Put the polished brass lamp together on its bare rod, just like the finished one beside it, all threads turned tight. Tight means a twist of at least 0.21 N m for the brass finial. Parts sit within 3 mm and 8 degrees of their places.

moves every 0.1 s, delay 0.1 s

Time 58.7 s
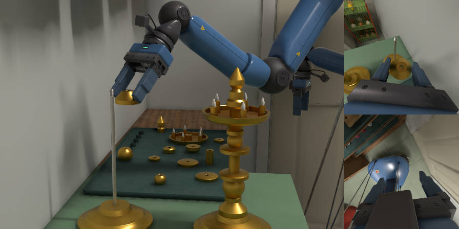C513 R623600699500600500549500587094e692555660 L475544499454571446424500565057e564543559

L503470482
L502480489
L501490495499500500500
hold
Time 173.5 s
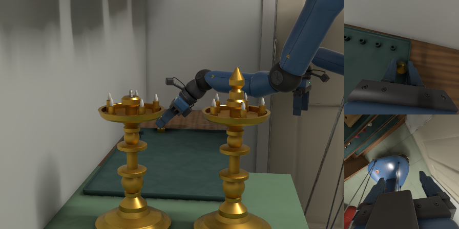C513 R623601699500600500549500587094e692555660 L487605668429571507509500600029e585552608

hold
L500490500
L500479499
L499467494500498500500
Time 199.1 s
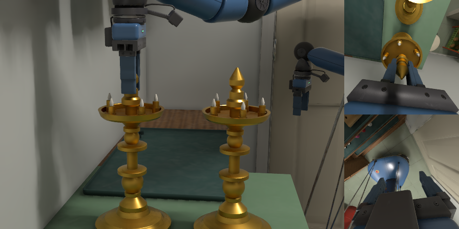C513 R623600699500600500549500587094e692555660 L479542483500600500479500402029e542497530

L501499500500555500500
L501499500500554500500
L501498500500554500500
L501498500500554500500
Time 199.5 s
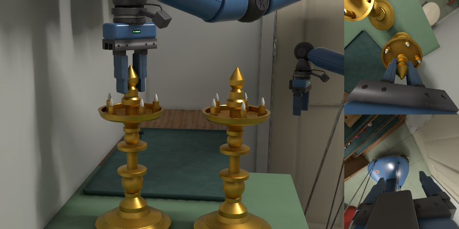C513 R623601699500600500549500587094e692555660 L479542484500600500409500459029e542497530

L501498500500554500500
L501498500500554500500
L501498500500554500500
L501498500500551500510
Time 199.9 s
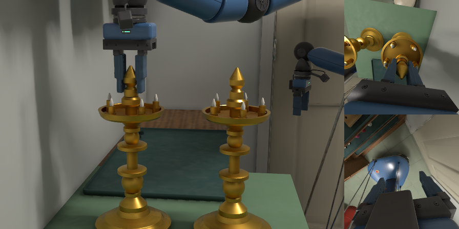C513 R623600699500600500549500587094e692555660 L479542484500600500404500529029e542498530

L500498500500532500500
hold
hold
hold
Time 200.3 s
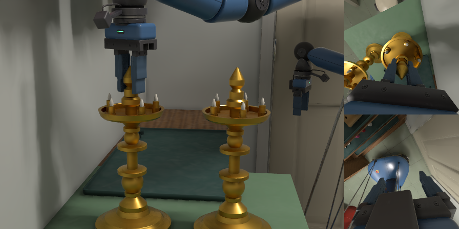C513 R623600699500600500549500587094e692555660 L479542483500600500422500563034e542497530

L501500501500500500500
L501501501500496500500
L500501500500477500500
L500500500500457500500
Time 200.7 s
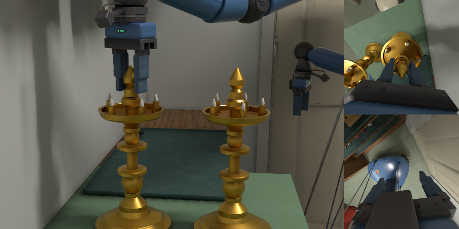C513 R623601699500600500549500587094e692555660 L479542484500600500418500557039e542498530

L500499500500448500500
L501499500500446500500
L500499500500446500500
L500500500500446500500
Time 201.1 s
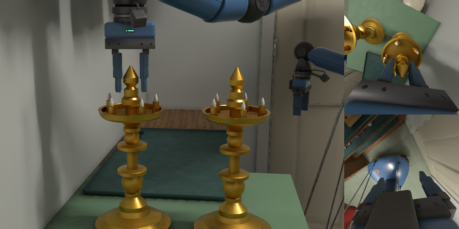C513 R623601699500600500549500587094e692555660 L479542484500600500404500473039e542498530

L500500500500446500500
L501500500500446500500
L500500500500446500500
L500500500500446500500
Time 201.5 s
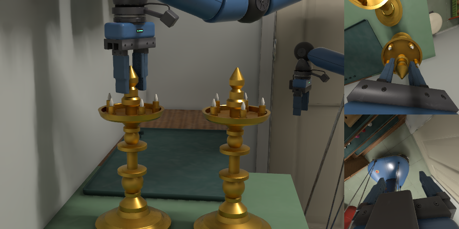C513 R623600699500600500549500587094e692555660 L479542484500600500446500416039e542498530

L500499500500446500500
L501499500500446500500
L500499500500446500500
L500500500500445500500
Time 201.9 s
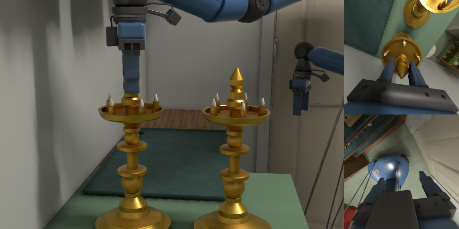C513 R623600699500600500549500587094e692555660 L479542483500600500524500403039e542498530

L500500501500445500500
L501500501500446500500
L500500500500446501500
L500500500500446501500
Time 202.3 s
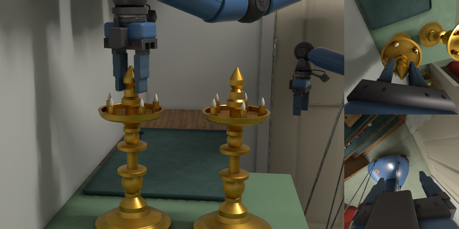C513 R623600699500600500549500587094e692555660 L479542484500600500588500452039e542498530

L500499500500446500500
L500499500500446500500
L500499500500446500500
L500500500500446500500
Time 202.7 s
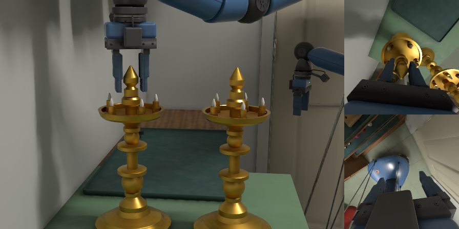C513 R623600699500600500549500587094e692555660 L479542484500600500591500542039e542498530

L500500500500446500500
L501500500500446500500
L501499500500446500500
L500499500500446501461
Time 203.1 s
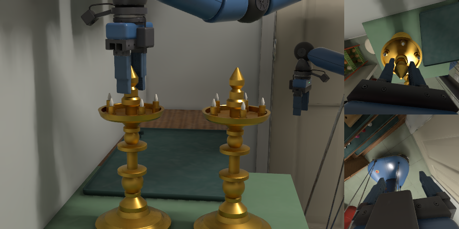C513 R623600699500600500549500587094e692555660 L479542484500600500541500591039e542498530

L500500500500446501500
L500500500500450500500
L500500500500469500500
L500499500500489500500
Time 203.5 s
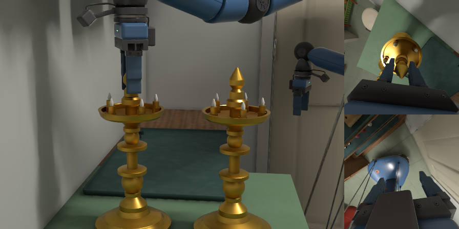C513 R623600699500600500549500587094e692555660 L479542484500600500468500595031e543498530

hold
hold
L500500500500500500500
hold
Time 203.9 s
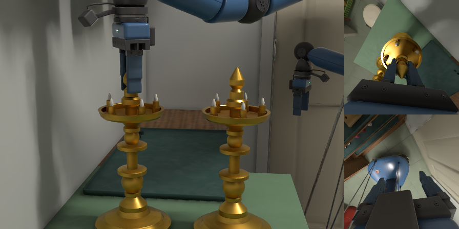C513 R623600699500600500549500587094e692555660 L479542483500600500464500593029e543498530

hold
hold
hold
hold
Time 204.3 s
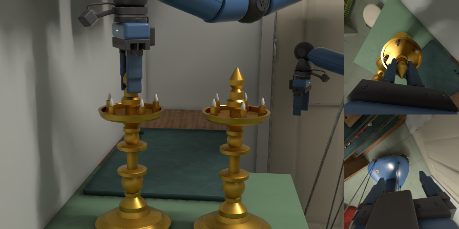C513 R623600699500600500549500587094e692555660 L479542483500600500464500593029e542498530

hold
L500501500500523500500
L500501500500546500500
L500501500500553500500
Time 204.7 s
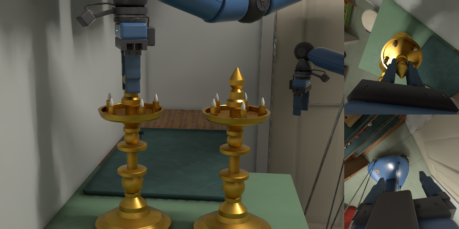C513 R623600699500600500549500587094e692555660 L479542483500600500487500599029e542498530

L500501500500554500500
L500501500500554500500
L500500500500554500500
L500500501500554500500
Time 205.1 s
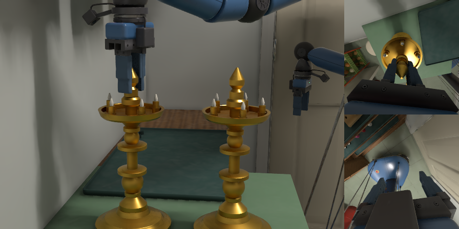C513 R623601699500600500549500587094e692555660 L479542483500600500571500571029e542497530

L500500501500554500500
L500500501500554500500
L500500501499554500500
L500500501499554500500
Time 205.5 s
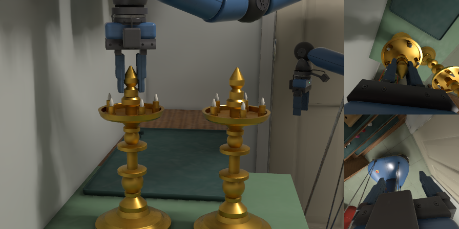C513 R623600699500600500549500587094e692555660 L479542483500600500600500507029e542497530

L500500501500555500500
L501500501500555500500
L501500501500554500500
L501500501500554500500
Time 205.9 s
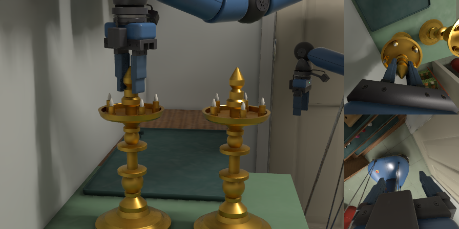C513 R623600699500600500549500587094e692555660 L479542483500600500572500431029e542498530

L501500501500554499500
L501500501500554499500
L501500501500554500500
L501500500500554500500
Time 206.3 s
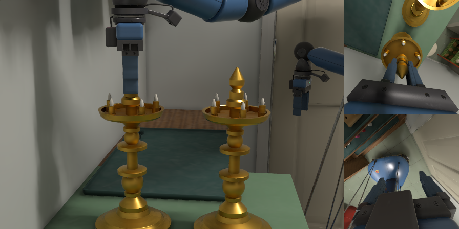C513 R623600699500600500549500587094e692555660 L479542483500600500489500401029e542497530

L501500500500554500500
L501500500499554500500
L501500500499554500500
L501500500500555500500
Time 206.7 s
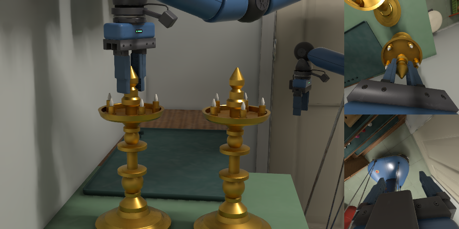C513 R623600699500600500549500587094e692555660 L479542484500600500426500432029e542497530

L500500500500554500500
L500500500500554500500
L500500500500554500500
L500500500500554500500
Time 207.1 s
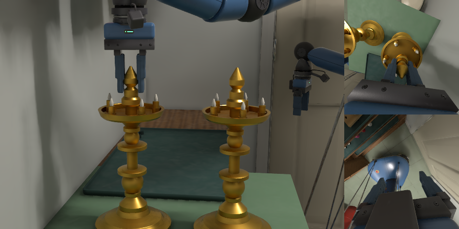C513 R623601699500600500549500587094e692555660 L479542484500600500400500508029e542497530

L500500500500550500510
L500500500500532500500
hold
hold
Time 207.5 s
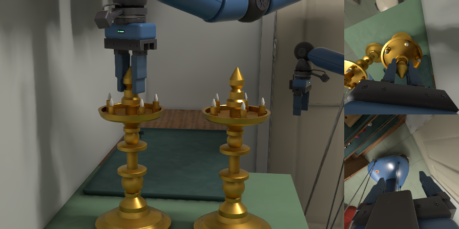C513 R623600699500600500549500587094e692555660 L479542484500600500422500562039e542497530

L500499500500496500500
L500499500500477500500
L501499500500457500500
L501500500500448500500
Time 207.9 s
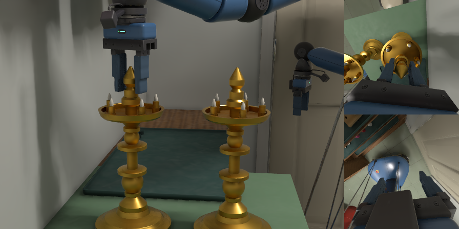C513 R623600699500600500549500587094e692555660 L479542484500600500409500542039e542497530

L500500500500446500500
L500500500500445500500
L500499500500446500500
L500499500500446500500
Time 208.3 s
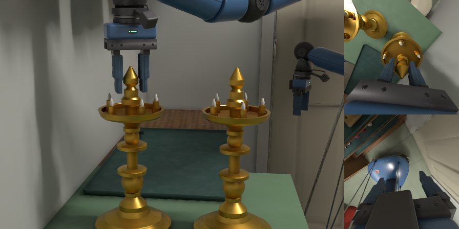C513 R623600699500600500549500587094e692555660 L479542484500600500412500453039e542498530

L500499500500446500500
L500500500500446500500
L500500500500446500500
L501500500500446500500
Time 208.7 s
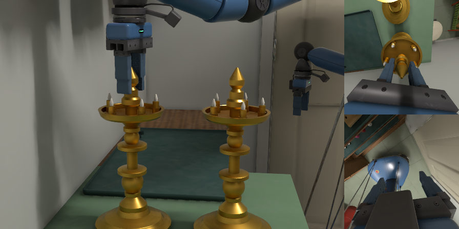C513 R623600699500600500549500587094e692555660 L479542483500600500465500406039e542497530

L501500500500446500500
L500500500500446500500
L500499500500446500500
L500499500500446500500
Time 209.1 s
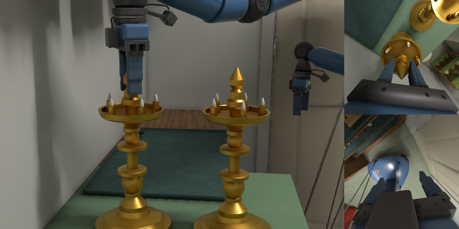C513 R623600699500600500549500587094e692555660 L479542483500600500553500416039e542498530

L500500500500446500500
L500500500500446500500
L500499500500446500500
L500499500500446501500
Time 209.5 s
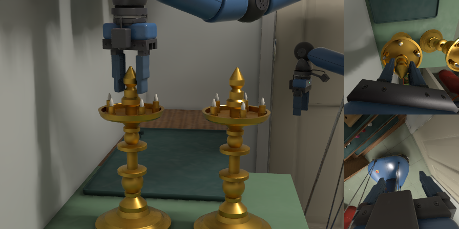C513 R623600699500600500549500587094e692555660 L479542483500600500596500472039e542497530

L500500500500446501500
L501500500500446500500
L500499500500446500500
L500500501500446500500
